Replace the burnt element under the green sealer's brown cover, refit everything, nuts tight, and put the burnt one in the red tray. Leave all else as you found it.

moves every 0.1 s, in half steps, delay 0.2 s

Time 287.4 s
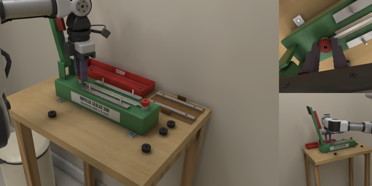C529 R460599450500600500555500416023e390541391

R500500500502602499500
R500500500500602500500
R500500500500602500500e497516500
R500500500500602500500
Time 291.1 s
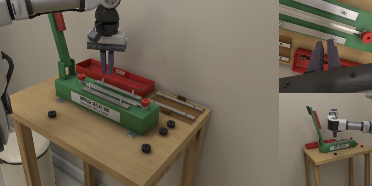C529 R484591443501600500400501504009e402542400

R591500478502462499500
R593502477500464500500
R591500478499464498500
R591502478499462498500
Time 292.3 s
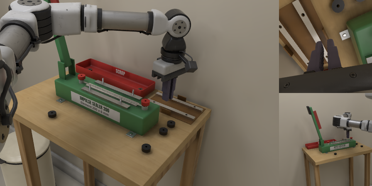C529 R529606431501600501429501429009e440544411

hold
hold
R500500500
hold
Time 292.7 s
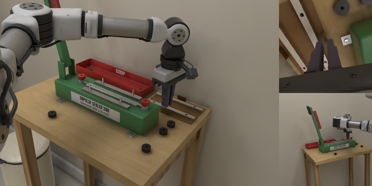C529 R529610431501600501433501426009e440546411

R500502500500498500500
R499508498500486500500
R499516498499476498500
R500526500499482498500
R502530499
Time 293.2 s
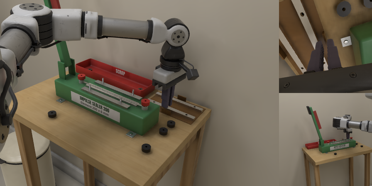C529 R529612431501600501438501422009e440547411

R502526499
R500518500
R500510500
hold
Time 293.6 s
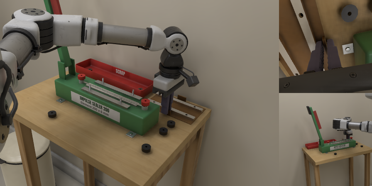C529 R529617431501600500442501418009e440550411

hold
hold
R500500500500500500491
hold
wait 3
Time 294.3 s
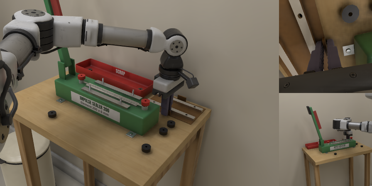C529 R529618431501600500442501418009e440550411

hold
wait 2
R500486500
R500470500
R500448500
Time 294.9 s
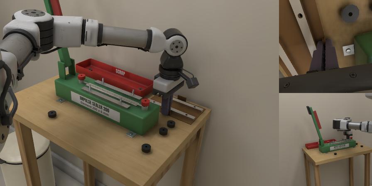C529 R529618431501600500442501418003e440550411

R498430501
R498414501
R492408499
R467420493
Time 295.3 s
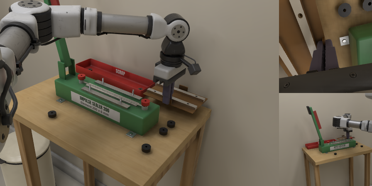C529 R529606431501600500442501419003e440545411

R439442486
R417468483
R409488479e409498479
R406498479e408506475
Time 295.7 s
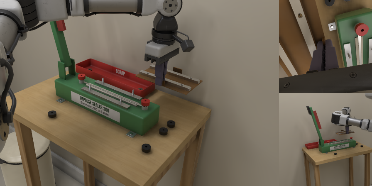C529 R522591430501600500442501419003e432536409

R404500480
R405500481
R410500481
R420502481
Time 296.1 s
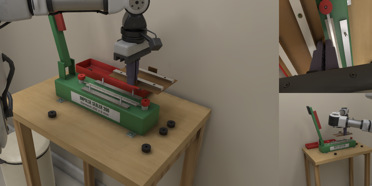C529 R499590425501600500442501419003e412536404

R429504483
R446510488
R461516492
R479520496
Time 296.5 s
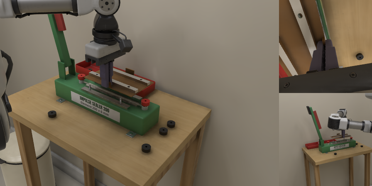C529 R482591421501600500442501419003e396537395

R492518499
R500510500
hold
hold
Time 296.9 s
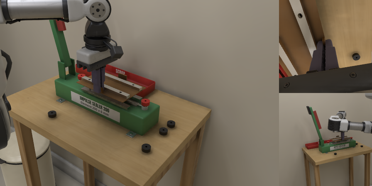C529 R478594421501600500442501419003e391539392

hold
R498498501502500499500
R498500501502498499500
R500502500
R501506502
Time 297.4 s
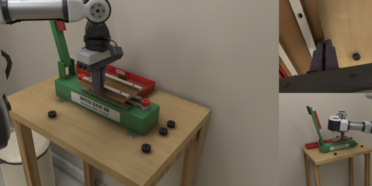C529 R478595421501600501442501418003e391539392

R501508502
R500510500
R500510500
R500508500
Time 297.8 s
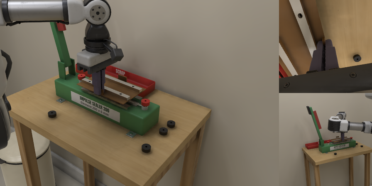C529 R478596421501600501443501418003e391540392

R500508500
R500508500
R500508500
R500508500
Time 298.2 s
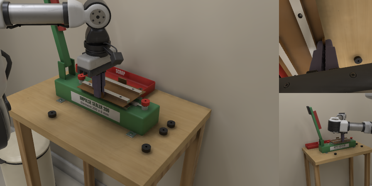C529 R478599421501600500443501418003e391541392

R500508500
R500508500
R500506500
hold
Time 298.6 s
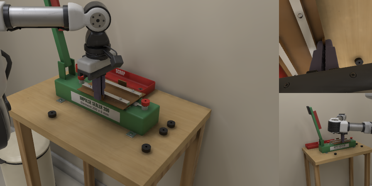C529 R478600421501600501443501418003e391542392

R500500500
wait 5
R500500500500500500510
R500500500500500500506
hold
hold
hold
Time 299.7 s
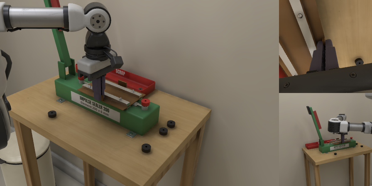C529 R478601421501600501443501418003e391542392

hold
hold
R500482497500500500528
R507466492
R526456475
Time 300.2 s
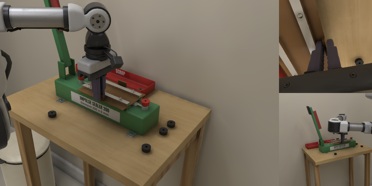C529 R478601421501600501443501418008e391542392

R549458455
R564474439
R574490429
R579498425500500500500
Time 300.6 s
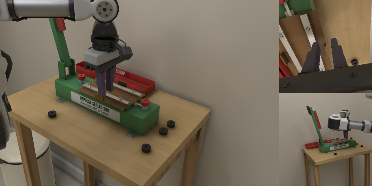C529 R485592414501600501443501418029e394537394

R579502425
R577508426
R574518432
R554544449500500500500
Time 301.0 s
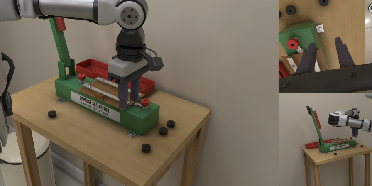C529 R502592397501600501443501418036e408533401

R531570469
R513572485
R505562496
R500544500
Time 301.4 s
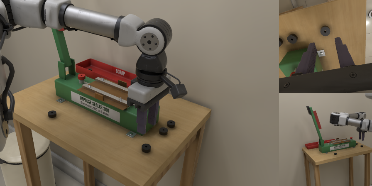C529 R512603387500600501443501418036e423535407

R498528501
R498512501
R500504500
hold
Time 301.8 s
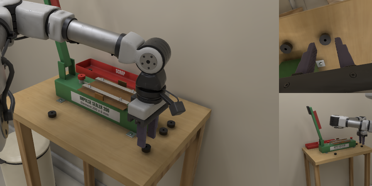C529 R512611387501600501443501418036e424540408

hold
R500514500
R501530502
R501532502
R500524500
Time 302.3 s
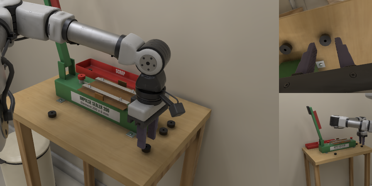C529 R512613387501600501443501418036e424541408

R500512500
hold
hold
R500500500500500500464
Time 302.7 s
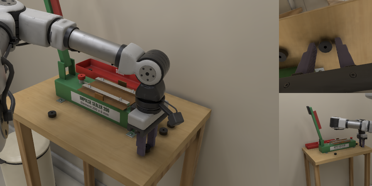C529 R512618387501600501443501418036e425544409

hold
hold
hold
hold
hold
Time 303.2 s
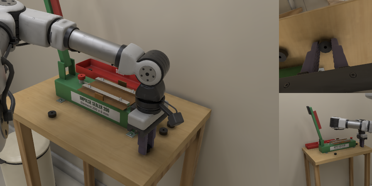C529 R512618387501600501443501418023e425544409

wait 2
R500494500
R500488500500498500500
R500480500500486500500
R500472500500474500500
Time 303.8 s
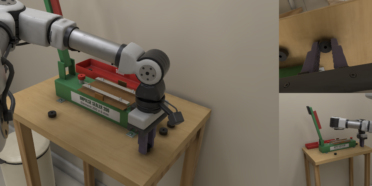C529 R512618387501600501443501418022e425543409

R500462500500468500500
R500456500500464500500
R500450500500464500500e495482496
R500446500500464500500e494476495
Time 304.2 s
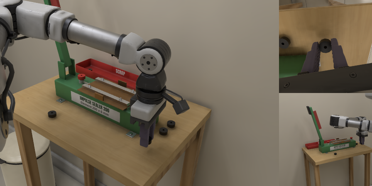C529 R512610387501600501460501408022e424540408

R498446504500464500500
R496446508500464500500
R489452516500464500500
R482462526500464500500
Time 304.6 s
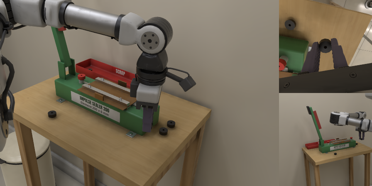C529 R512599387501600501487501401022e423534407

R476474538499464498500
R473486543500464500500
R470496546500464500500
R470500546500466500500
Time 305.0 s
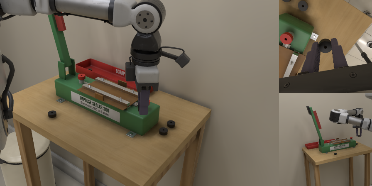C529 R508591394501600501515500401022e418529404

R471500547500466500500
R471500545500464500500
R474500542500464500500
R475502539500464500500
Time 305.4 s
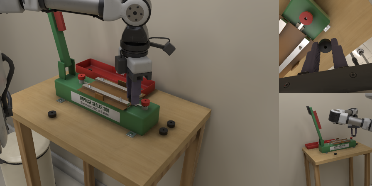C529 R502591403501600501537500407022e411528401

R478502534500464500500
R480502530501464502500
R484506525501464502500
R486508521500466500500
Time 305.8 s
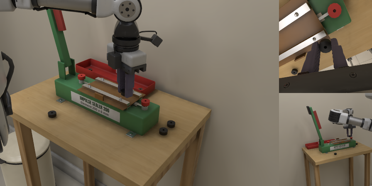C529 R496591413501600500564500423022e406528399

R489510516500466500500
R494512509500470500500
R498512504500482500500
R498508501
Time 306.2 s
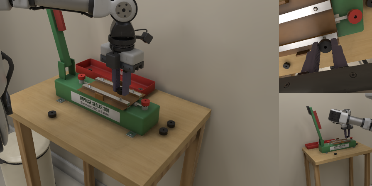C529 R494593417501600501582500443022e405527398

R500504500
hold
hold
hold
R500504500
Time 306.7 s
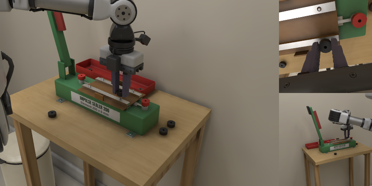C529 R494595417501600500585500447022e405527398

R502508499
R502510499
R500510500
R500510500
R500510500499508498500
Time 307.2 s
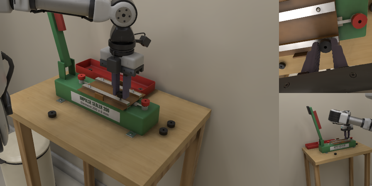C529 R494596417501600501585500447022e405527398

R500508500499544498500
R500502500502576499500
R500502500502560499500
hold
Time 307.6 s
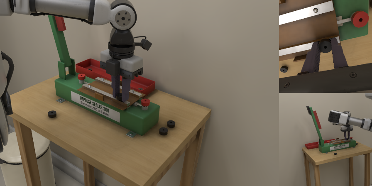C529 R494598417501600500577500436022e405529398

hold
hold
R500502500499544498500
R500500500499590498500e496530505
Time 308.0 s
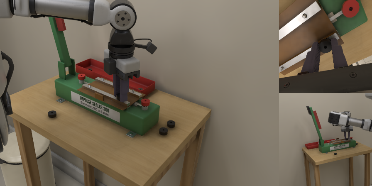C529 R494598417501600501557500418022e404531399

R502500499500606500500
R502500499500606500500
R502500499500608500500
R500500500500608500500
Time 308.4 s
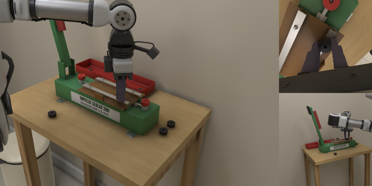C529 R494598417501600501508501400022e404535399

R502500499498608501500
R502500499498606501500
R502500499500606500500
R502500499500608500500
